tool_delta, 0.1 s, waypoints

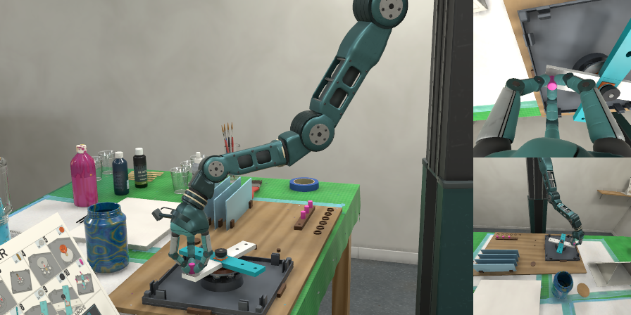R -125 643 1430, 0 100 0, 83 0 56, 10, tips 0 -13 152, 11 6 152, -11 7 152. Base. Camera 753, -1 25 97, 100 3 0

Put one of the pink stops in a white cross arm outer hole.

R490504500500500500490t500515492i481489488m519488487 B500500500
